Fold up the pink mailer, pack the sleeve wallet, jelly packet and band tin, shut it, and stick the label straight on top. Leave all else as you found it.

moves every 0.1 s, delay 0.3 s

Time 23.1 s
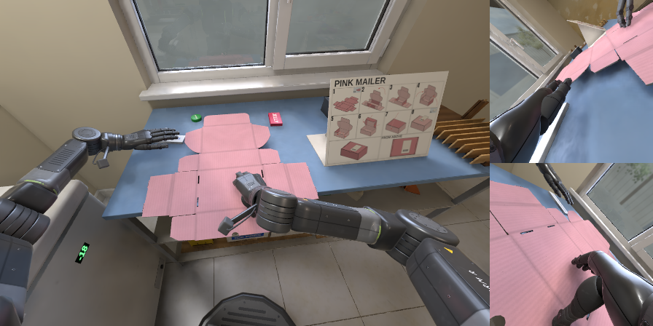C547 R498620317496597525456476586096t515487623i521606624m504606625r487607622l473601604e588596277 L411622371532590531418542461030t556396575i527357597m504347602r482355597l460380589e385580274 E507538

R501500499505500501500 L533501508500508501500
L546498513500511502500
Rt502502500 L552497515500512502500
R501500500499500500500 L547496513500511502500
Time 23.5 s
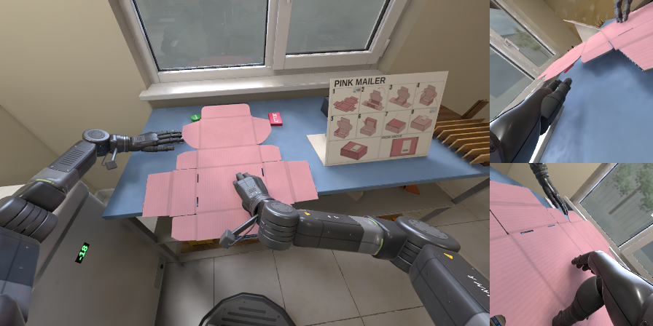C547 R498620317495593536456466583096t514487622i521606624m504606625r487607622l473601604e589599274 L417625372532590529417542464030t556396575i527357597m504347602r482355597l460380589e387581276 E507538

R500500501495500499500t501503500 L529497507500507501500
R500499502490500499500t501503501 L511498502
R499500502488500499500t500504501
R499500503487500499500 L500498499i500501501
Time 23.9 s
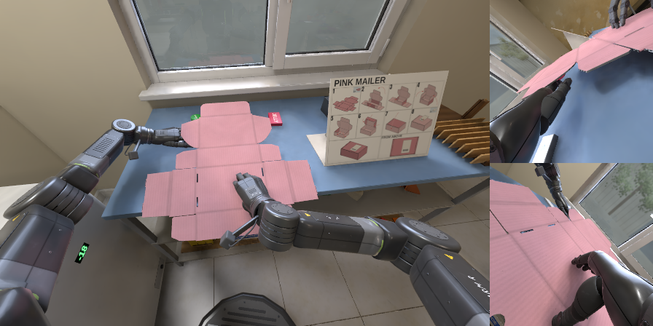C547 R498620317495593535456466583096t516488622i521606624m504607625r487607622l473601604e589599274 L436624378534591524411539478030t555396575i527357597m504347602r482355597l460380589e399581287 E507538

R500501502487500498500t500503501e495489509 L501495501501501499500
R501502502486500498500m501500501 L501492503503501499500i500501501
R501503503486500498500t499497500 L502490504503501498500i500499500
R500504502486499498500t499496500 L502489503504502498500
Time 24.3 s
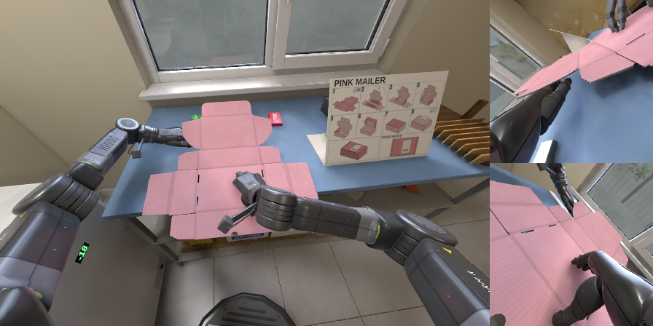C547 R497620318497598520456481588096t516492623i521606624m503606625r487607622l473602604e587597277 L437625378534591524411539479029t555396575i527357597m504347602r482355597l460380589e402580289 E507538

R500504501490499499500t499496499m501499501 L503481499509504498500i500499499
L503473493514506499500i500499499
R501505498497500499500m502500501 L503467489517507499500t499498498i500500499e475499483
L503466488517507499500t499498497e478497484
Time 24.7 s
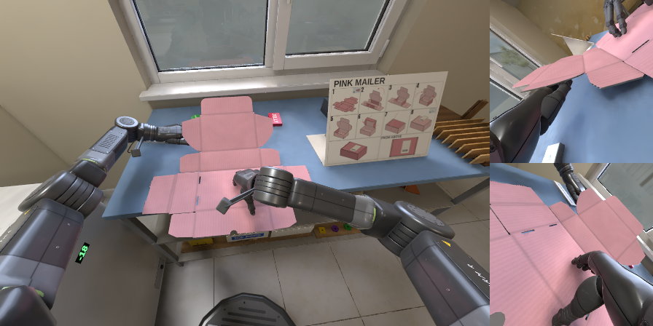C547 R497620319499600504455496589096t515488623i521606624m503606625r487607622l473602604e585593280 L437622381537589528411543483031t556397576i527357597m504347602r482355597l460380589e404580291 E507538

L505468485517508500500e479498484
L506470481517509502500t500498497
Rm500502501 L506472478516509503500
L505473475516509503500
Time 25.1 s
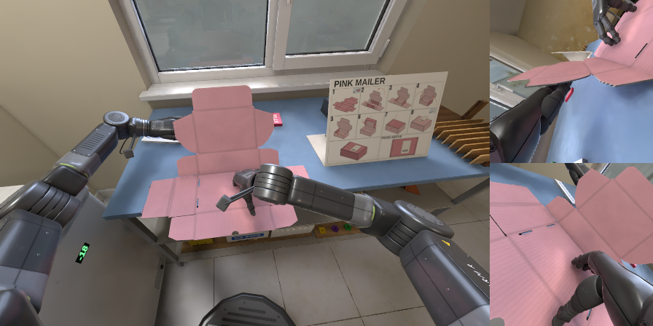C547 R497621318499600502455498589096t515487623i521606624m505605625r487607622l473602604e585593280 L439609377541580544411545503030t555396575i527357597m504347602r482355597l460380589e395580285 E507538

L506476471516509503500t501500498
Rm499503501 L507480468516510503500t502500499
L508485465516510503500e480496475
Rm498503500 L509491463516510503500e480495473
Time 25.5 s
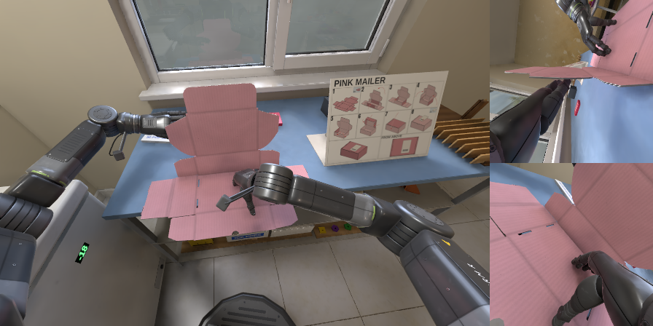C547 R497620318499600502455498589096t515488623i521606624m505605626r487607622l472602603e584593280 L441597369543569557410537524028t554395574i527357597m504347602r482355597l460380589e386579276 E507538

L510495461517510503500t503501499
Rm498504500 L509497466514509503500
L501500498501502500500t503501500
Rm498504500 L493504533486494496500
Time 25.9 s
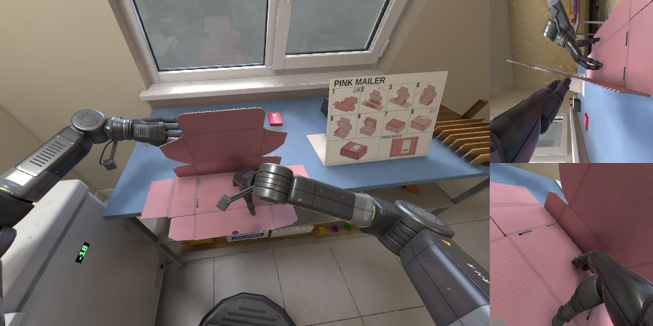C547 R497620318499600502455498589096t515488623i521606624m505605626r487607622l472602603e585593281 L445591355548557566413524543028t554395574i527357597m504347602r482355597l460380588e378577266 E507538

L490512551479490494500
L490519551477489494500e531505540
Rm499503499 L489527547477489494500t502501500e533503538
R502503500 L486531541478489493500e535502536
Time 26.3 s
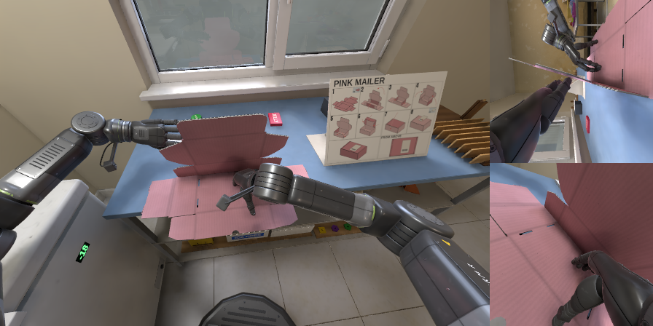C547 R497620319499600502455498589096t515488623i521606624m504606626r487607622l472603603e585593281 L444593358549559564413528541029t556396574i527357597m504347602r482355597l460379588e378578265 E507538

R502498499 L477527526480489495500t500501501
R501492499 L465517512483488497500
R500485498m499501500 L453509500485486499500t499500500
R499480498m500498500 L449504492486486500500t499499500
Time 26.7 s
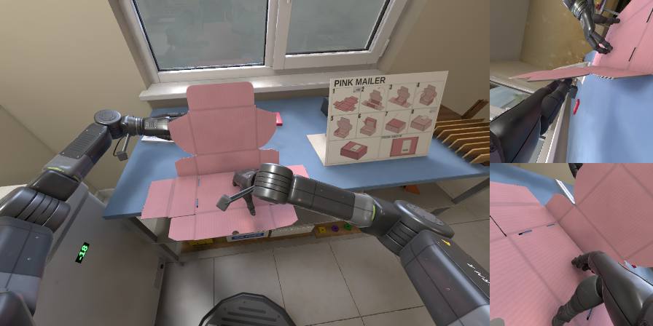C547 R497621318499600502455498589096t515487623i521606624m504608625r487607622l472603603e584593280 L438605375548572550413546517030t558397574i527357597m504347602r482355597l460379588e391580281 E507538

R500479498 L450500488487487501500
R500480500500498500500 L456496487487487501500
R499480508500489500500 L470487482486486502500e474485477
R498480516500479500500 L484478476485485504500
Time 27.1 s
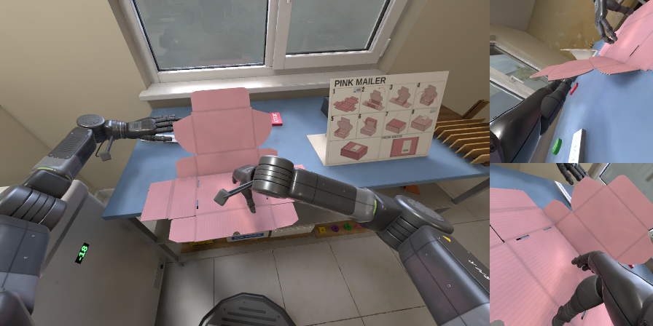C547 R497615318500600500455500589096t515487622i521606624m503608625r487607622l472603603e584590282 L419609375541581542413549490030t557396574i527357597m504347602r482355597l460379588e391578281 E507538

R498478521500473500500 L495471471485485505500
R498479521500471500500 L502469470485486504500
R497478522500471501500 L503468470485486503500l500498497
R497480520500474501500 L503470472486486503500
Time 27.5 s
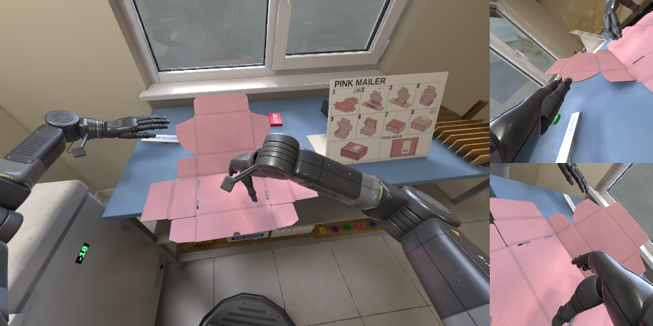C547 R496607322500600500438500579096t515487622i521606624m503607625r487607622l472603603e584585284 L407604366530590531416541463030t556396574i527357597m504347602r482355597l460379588e380573271 E507538

R498486513501483501500 L502481481491491502500
L502491492
hold
hold
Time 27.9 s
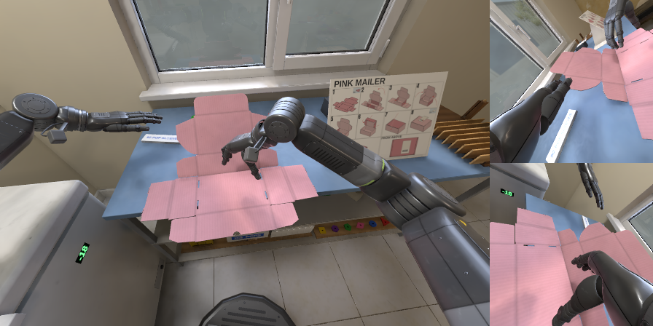C547 R495599331500600499413500550096t515487622i521606624m503607625r487607622l472603603e582578288 L407592355521596518424527440030t556396574i527357597m504347602r482355597l461379588e372564259 E507538

hold
hold
R502500498
hold
hold
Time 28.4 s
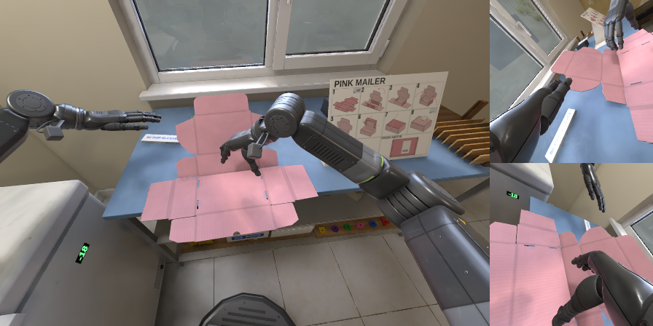C547 R494599332499600500412499547096t515487622i521606624m503607625r487607622l472603603e582577288 L408592354520597516425526439030t556396574i527357597m504347602r482355597l461379588e371562258 E507538

hold
R501499499 Lt504502501i500501502m500500501
Lt517516509i498509511m500507507r500502503
Lt522543527i496521519m500518515r502511511l501500501
Lt503571542i495530522m500534520r503519516l505507507
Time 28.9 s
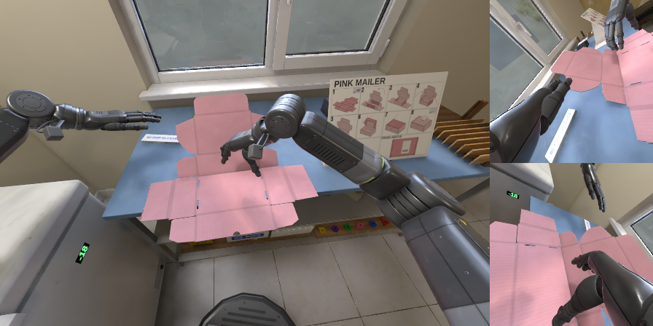C547 R495599332499600500412499547096t515487622i521606624m503607625r487607622l472603603e582578288 L408592354521596516425526439030t556396574i527357597m504347602r482355597l461379588e371563258 E507538

Lt462587541i496527516m499534515r504526518l509513512
Lt440575523i498515507m499524508r503521511l508510509
Lt452542506m500514502r502518508
Lt476521497l503505503
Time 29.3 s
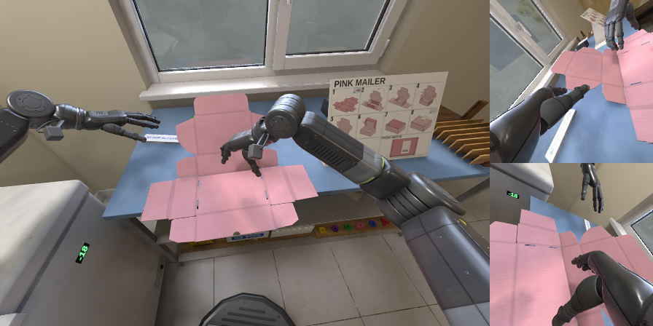C547 R495599332499600500412499547096t515487622i521606624m503607625r487607622l472603603e582578288 L408592354521596516425526439049t577436601i523379617m505366618r484366608l463381590e371563258 E507538

Lt492508497l502504503
R501495499 L501495499
R501487498e493495497 L501486498t499501500r500501500e504503502
R501478498501500499500e488491493 L501477498501500500500e508503503
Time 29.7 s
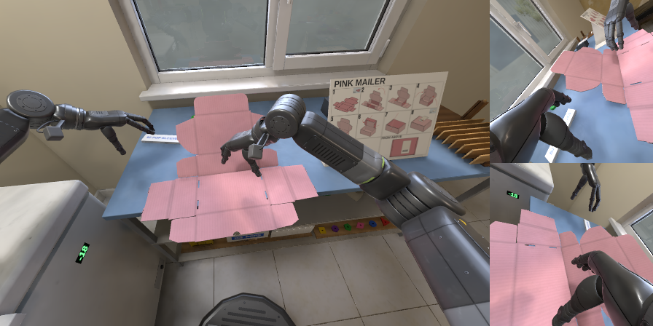C547 R495599332499600500412499547096t515487622i521606624m503607625r487607622l472603603e582578288 L408592354521596516425526439096t518508624i521397625m504393625r487391621l471393600e371563258 E507538

R500473498e486486491 L500473498e511502505
R500478498500500500500e487487491 L501478498e513502507
R501485500e489492492 L501485500e514506509
R501495501e490501495 L501495501499500501500e514512509
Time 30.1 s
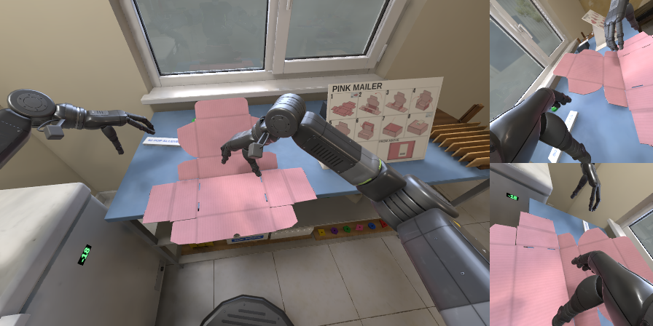C546 R495598334500600501412499547096t515487622i521606624m503607625r487607622l472603603e580580288 L408591356521596517425527440096t515512623i521397625m504393625r487393622l472395602e372567260 E507538

R501501500499500500500e494505498 Le509512507
hold
hold
hold
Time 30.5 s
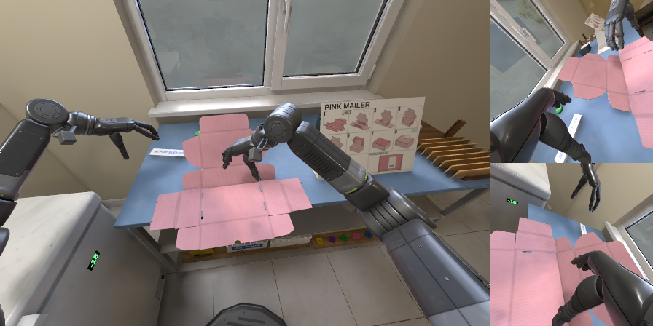C544 R496601339500600501412499547096t515487622i521606624m503607625r487607622l472603603e577586291 L408594361521596517425527440096t515512623i521397625m504394625r487393622l472395602e378579269 E507538

hold
B499498504
B494490516
B488479534
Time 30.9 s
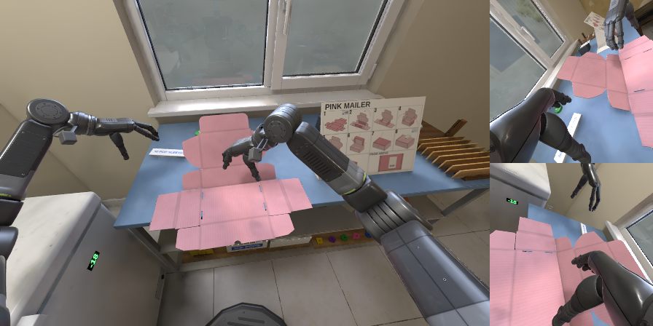C544 R496601339500600500412500547096t515487622i521606624m503607625r487607622l472603603e576587290 L408594361520597516425526439096t515512623i521397625m504394625r487393622l472395602e379580269 E507538

B482469551
B480463559
B479462560
B482467554
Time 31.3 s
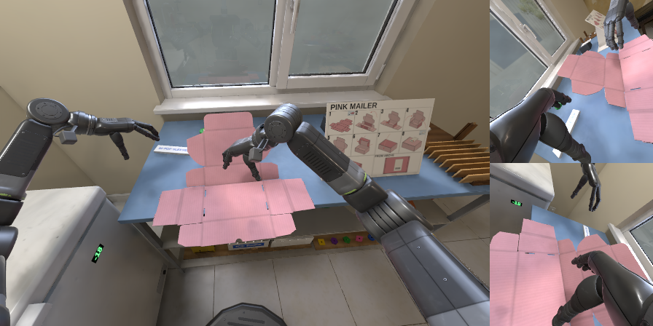C544 R496602338500600499412500547096t515487622i521606624m503607625r487607622l472603603e578586288 L409595360520597516425526439096t515512623i521397625m504394625r487393622l472395602e380580267 E507538

B486475542
B492486524
hold
hold
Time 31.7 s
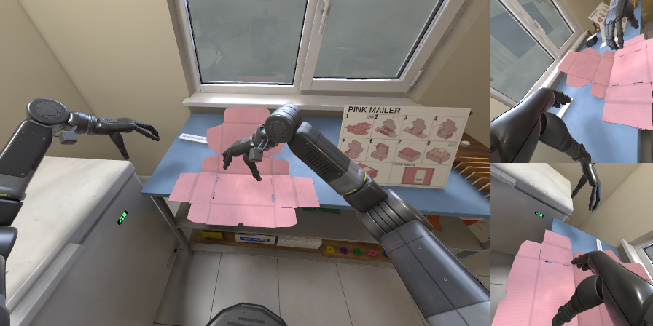C544 R496601339500600500412500547096t515487622i521606624m503607625r487607622l472603603e576587291 L408594362520597517425526440096t515512623i521397625m504394625r487393622l472395602e378580270 E507538

hold
hold
hold
hold
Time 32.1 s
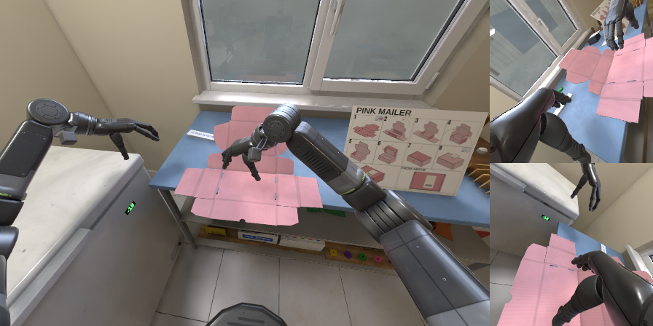C544 R495601339500600500412500547096t515487622i521606624m503607625r487607622l472603603e576587291 L408594361520597516425526439096t515512623i521397625m504394625r487393622l472395602e379580269 E507538

hold
hold
hold
hold
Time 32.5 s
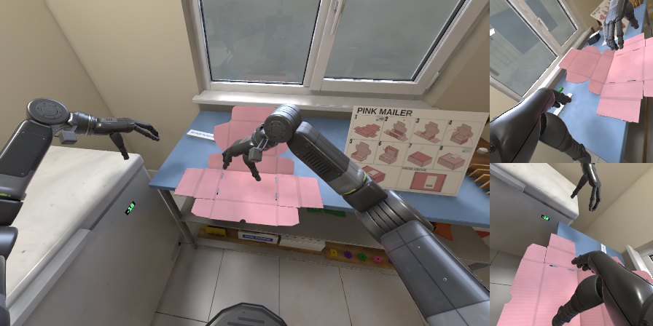C544 R496601339500600500412500547096t515487622i521606624m503607625r487607622l472603603e576587290 L408594361520597516425526440096t515512623i521397625m504394625r487393622l472395602e379580269 E507538

hold
E498500
R501499499
E498500
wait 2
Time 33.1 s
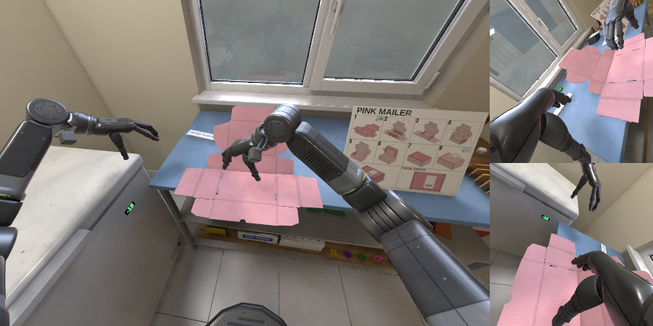C544 R495601339500600500412500547096t515487622i521606624m503607625r487607622l472603603e576587290 L408594361520597516425526439096t515512623i521397625m504394625r487393622l472395602e379580269 E506538

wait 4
R521499504502506500500t500506502i500498501m501497501r500498500l500498501 L522505499499505502500t500496501i500501500m500503500r500502500l500502501
R541499510503511499500t500512502i500493501m501491500r500492500l500494503 L543511499499510504500t500493501i500504500m500506500r500505500l500504502
R553500514504514499500t500515501i500489501m500487500r500489500l500490505 L555514499499513505500m500506500
R552500513504514499500i500487500m500488500r500489500l500489504 L554513499499513505500m500505500r500504500
R549500512504513499500t500506500i500489500m500487500r500489500l500491502 L552514498499513505500r500503500
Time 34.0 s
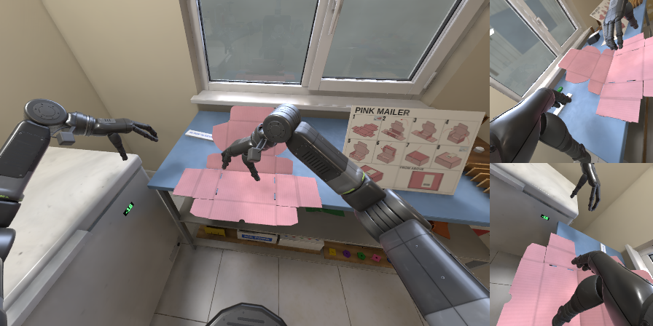C544 R497601339500600501413500549096t515489623i521605624m504606625r487606622l472602603e578587290 L410595360520597516424525440096t515512623i521398625m504394625r487394622l472396602e380581269 E506538

R549499513504513499500i500489500m500489500r500489500l500496501 L552514498498513504500
R549500513504514499500t500501498i500495500m500495500r500496500l500498500 L552514498498513504500t500499501i501493498m500501500l500496498
R550500513504514499500t500502500i500496500m500497500r500495500 L553514499499513505500t500487503i500499500m500505501l500497499
R550500513504514499500t500505500 L554514499499513505500t499501499i500496498m500500501l500501501
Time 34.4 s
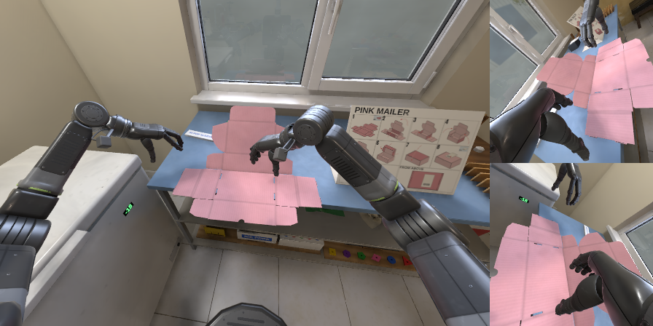C544 R518602346502600506424497565070t515505626i521590625m504591625r488592622l473588609e591588284 L431602360515598510412518455088t515506624i520405627m504401625r487400622l472399604e387585277 E506538

R549500513503514499500t500505500 L554514499499513504500m500499500
R542503512502514500500m500499500 L552514498499513504500l500504502e532501522
R534506514501516501500t500506500i500496500m500497500 L552514498499513505500t500503499i501497498
R525513516495520507500t500501500i499500500m500499500 L552514499499512505500i501496498
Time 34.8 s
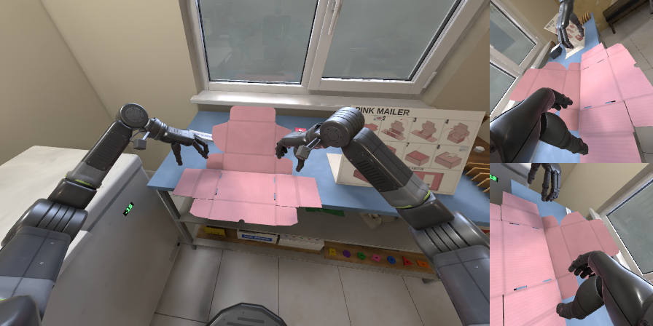C544 R536602351504599511436494577063t515506625i521584625m504584625r488585622l473586609e601588278 L450607360510599506405512470080t515499626i521404627m504404625r487401622l472396603e398588286 E506538

R519520519489525512500i500501500 L552515499499512504500
R513525521486527515500m500501500 L548519499499512504500t500488501i500497499m500503500
R508527521485527516500 L540525498499511504500t501500500i500493498m500499500l500498499
R505528520485527516500 L524533498t500503500i500496498m500499500l500499500
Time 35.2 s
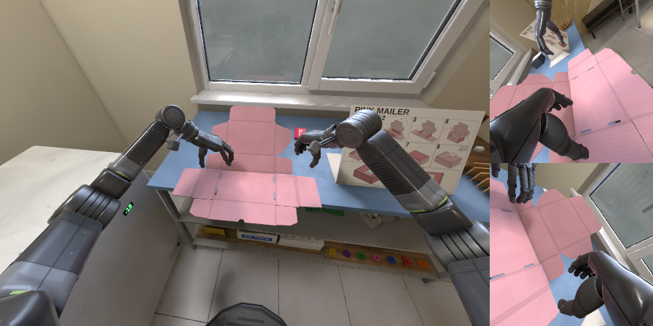C544 R553605358503600509459493591054t515512624i521581626m504582625r488584622l473586609e605589275 L474615360504600502401504490086t515505624i521405627m504402625r487401622l472401605e412588296 E506538

R504525518487525514500 L509537498500502500500i500496498
R502515511492516508500 L501530499l500501501
R500504504497506503500 L500518499i500496498
R500499499500501500500 L499511499i500496498
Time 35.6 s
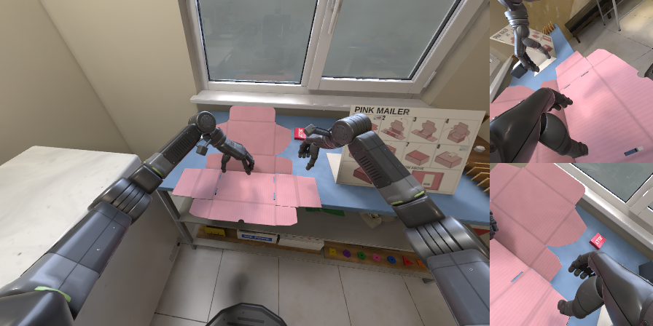C544 R556617366480598490497510599056t515511624i521583626m504583625r488584622l473586609e596592278 L490625360499600500400499505085t515503625i521403627m504402625r487401622l472400604e426589300 E506538

L499511498t500497500i500493498m500501500
L499511499t500486502i500499500m500503501
Lt501477502i500504501m500506501
Lt501478502m500505501
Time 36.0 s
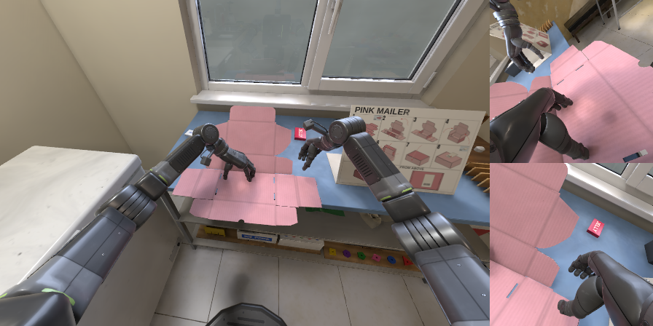C544 R556621369471595486510518598056t515511624i521583626m504583625r488584622l473586609e593592281 L491634360500600501400500505087t515505625i521405627m504402625r487401622l472401605e428593299 E506538

Lt501481501i500503500
L498511498t500484501i500502500
Lt500486501i500501500m499504501
R499498500 Lt500489501i500499500m499503501
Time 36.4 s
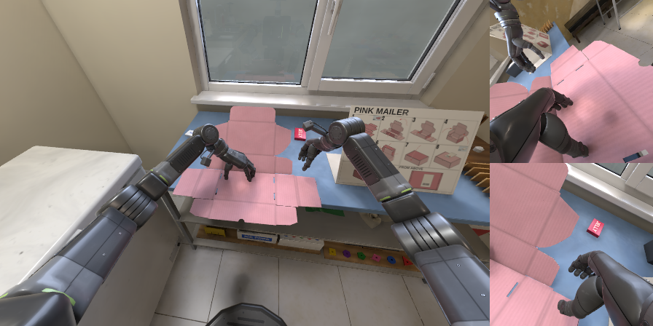C544 R556621370472595486510517598056t515511624i521583626m504583625r488584622l473586609e593592281 L491634361500600501400500505082t515501625i521405627m505403625r487401622l472401605e429593300 E506538

R498498501 Lt500493501i500497500m499502501
R498498502 Lt500494500i500497499
hold
hold
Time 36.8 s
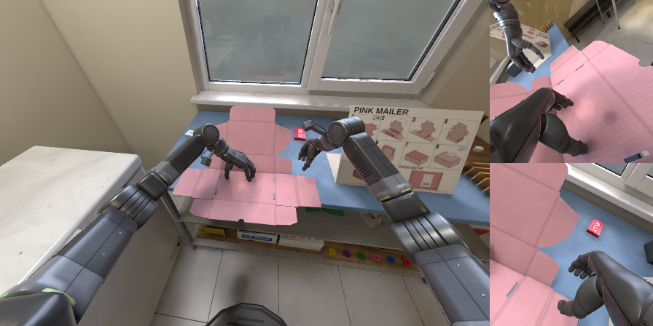C544 R556621370472595486510517598056t515511624i521583626m504583625r488584622l473586609e593592281 L491634361500600501400500505079t515499626i521407628m505403625r487401622l472401605e429593300 E506538

Lt500496501i500496499m500501501
Lt500498501i500495499m500500501
L497512498t500501500i500494498m499499500
L497514498t501500500
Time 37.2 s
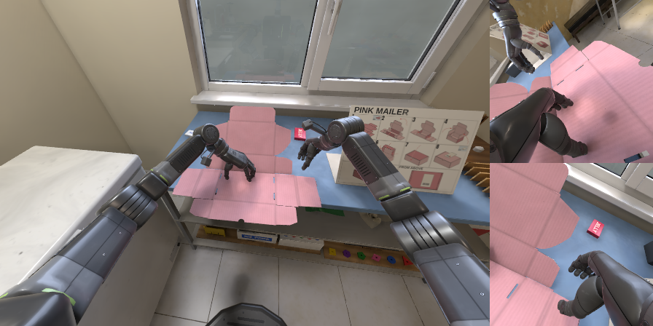C544 R556620370472595486510517598056t515511624i521583626m504583625r488584622l473586609e593592282 L491634361500600501400500505079t515499625i521407628m505404625r487401622l472401605e429593300 E506538

L497515498t500495500i500498499m499500500
Lt500496500
Lt500498500i500496499
Lt501500500i500495499m500499501
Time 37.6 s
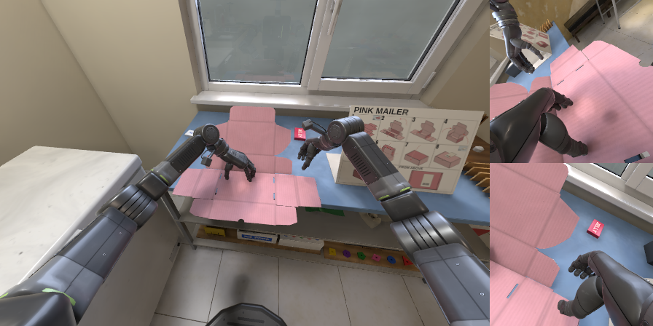C544 R556620370472595486510517598056t515511624i521583626m504583625r488584622l473586609e593592282 L491634361500600501400500505080t515500625i521406627m504404624r487401622l472401605e429593300 E506538

Lt501501500
R499500500 Lt500502500i500495498m500498501
R493513501
R484528503 Lt500503500
R473528503e486509502
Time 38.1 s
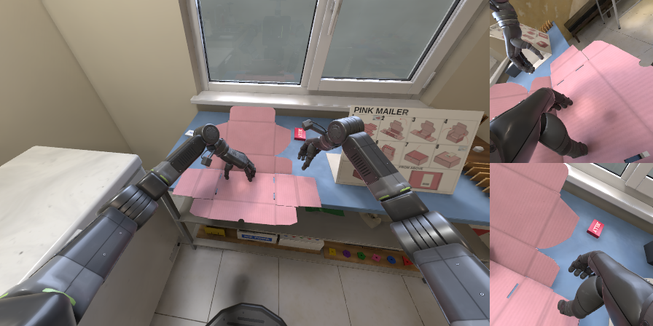C544 R556620370472595486510517598056t515511624i521583626m504583625r488584622l473586609e593592282 L491634361500600501400500505081t515500625i521404627m505404624r487401622l472401605e429593300 E506538

R467515502
R475499496501502508500
R489488488502503518500 Lt500501500
R498482482503504524500 Lt501500500i500496499m499498501
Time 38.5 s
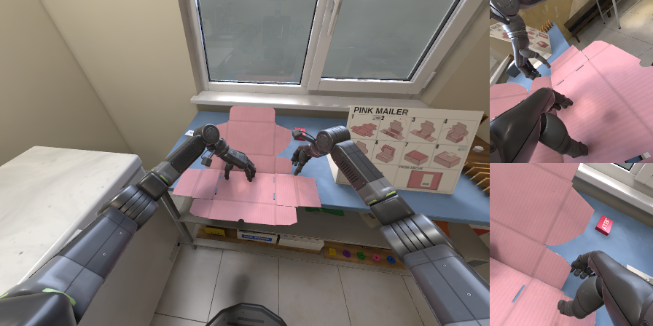C544 R548630371471595486510518598057t515511624i521583626m504583625r488583622l473586609e589595282 L491634361500600501400500505081t515501625i520405627m505405624r487401622l472401605e429593300 E506538

R497481480504504524500t500498500i500501500m500502500r500502500l500501500 Lt500499500
R489481481505503520500
R480481483506501515500t500501500i500499500m500500501r500499500l500499500
R470485488508496504500t500501500i500497500m500499500r500499500 Lt500501500
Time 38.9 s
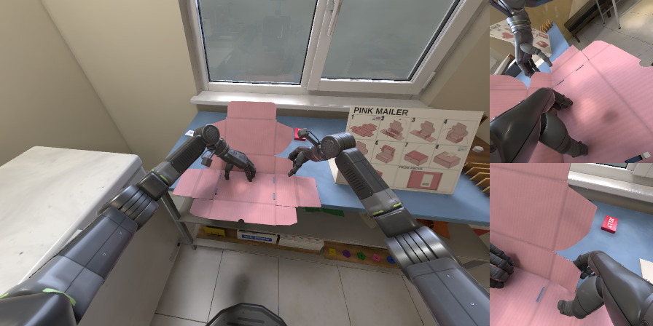C544 R543625366449585490510517598057t515511624i521584625m504583625r488584622l473586609e591600277 L491634361500600501400500505081t515501625i520405627m505405624r487401622l472401605e429593300 E506538

R464491494511491493500 Li501495499
R463499502512492483500i501496500 Lt500502500
R465506509512497479500t500501500i501498500m500498500r500498500l500498500
R469512514511502477500t500502500m500499500r500497500 Lt501501500i500498499
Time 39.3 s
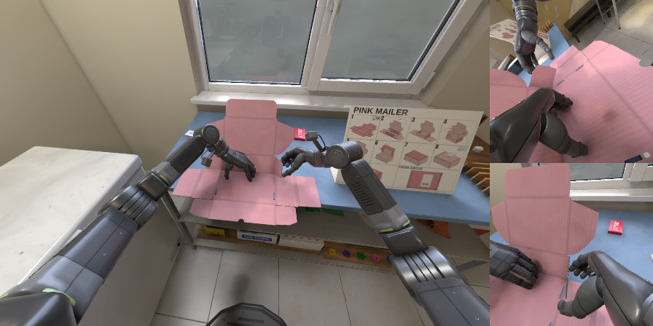C544 R534618360437578497506508599058t515510624i520585625m504583625r488584622l473585609e594607270 L491634361500600501400500505081t515501625i520405627m504405625r487401622l472401605e429593300 E506538

R473515516510505476500t501512499i500495500m500497500 Lt501499500i500500499
R477518516509508476500t501523497i500489499m500494499
R480519516508510477500t500499500i500499500m500499500 Lt501500500
R487514512505508484500i500504500 Lt500501500i500499500
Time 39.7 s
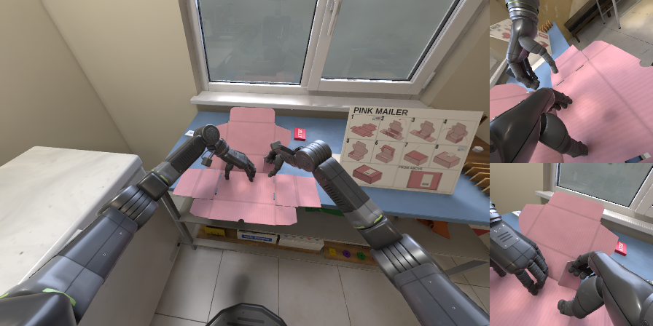C544 R521622364463592510503490600054t515512624i521582625m504582625r488582622l473583609e586607275 L492634361500600501400500505083t515501625i521401626m504405624r487401622l472401605e429593300 E506538

Ri500508500 Lt500502500
R506494496499497503500i500505500 Lm500498501
R512483488497492510500i500504500e528498493
R517474483496489514500 Lt500503499
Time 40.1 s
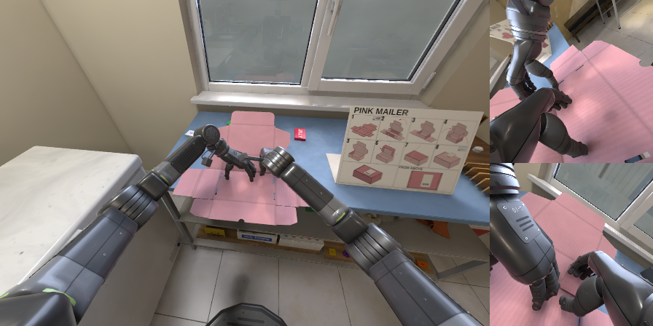C544 R516628370490597522510479597048t515516624i521578625m504580625r488581622l473583609e573606281 L492634361500600501400500505083t515500625i521400625m504404624r487401622l472401605e429593300 E506538

R519471481496488515500t500498500i500502500m500502500r500502500l500501500 Lm499497501
R524471480498487511500t500497500i500501500m500503500l500502500
R530471480500486506500i500500501r500502500l500502500
R535470479501484503500i500499500
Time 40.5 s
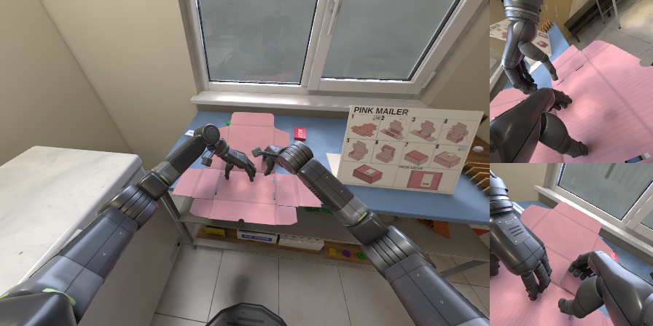C544 R519621365477596517503483599053t515513624i521583625m504580625r488581622l473583609e581605279 L492634361500600501400500505083t515501625i521400626m505405624r487401622l472401605e429593300 E506538

R537470478501484502500
R527478485501489501500
R512489494
hold
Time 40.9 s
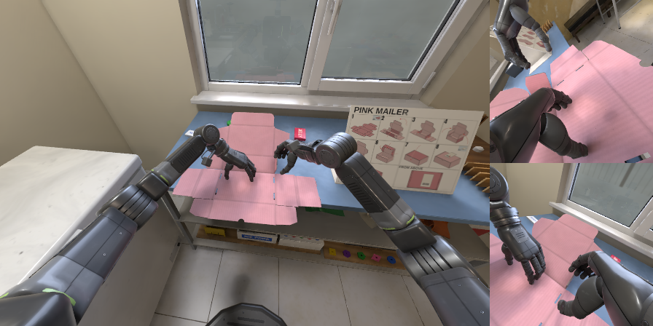C544 R532608355464593510482483597057t515511624i521583625m504583625r488583622l473585609e597602273 L492634361500600501400500505084t515501625i521400626m504405624r487401622l472401605e429593300 E506538

R499500501
hold
hold
hold
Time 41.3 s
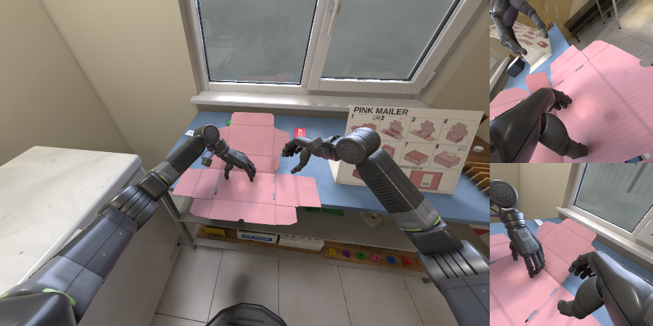C544 R537604353463592508476482595057t515511624i521583625m504583625r488583622l473585609e603599270 L492634361500600501400500505084t514501625i521400626m504405624r487401622l472401605e429593300 E506538

R499501501
R499502501
hold
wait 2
R489508481510497500500t500496500i500504500m500504500r500505500l500504500
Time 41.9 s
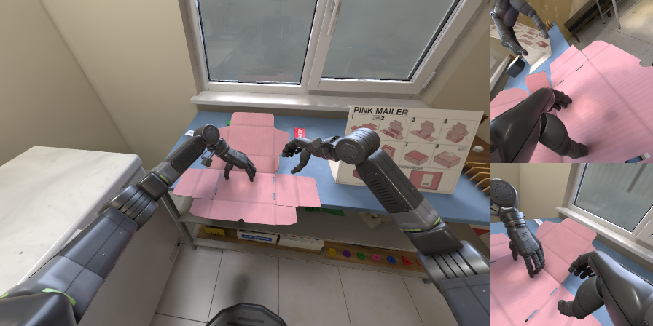C544 R537604353463592508476482595057t515511624i521583625m504583625r488583622l473585609e603599270 L492634361500600501400500505084t514501625i521400626m504405624r487401622l472401605e429593300 E506538

R479516461520494500500t500495500i500505500m500505500r500506500l501502500
R474521449525492500500
R473519449526492501500i500502500l500502500
R473520451526492501500l500501500
R473521451526492501500l500501500
